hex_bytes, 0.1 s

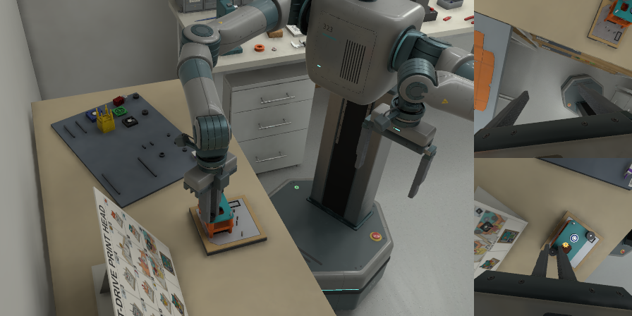R -29 941 865, -1 100 1, 68 0 73, 19. L 375 792 859, 0 100 0, -74 0 67, 128. Base. Camera 1043, 3 66 75, 100 -4 0

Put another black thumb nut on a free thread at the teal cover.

7FB80F8007F37FDAABFF1800800800800800800000800800800
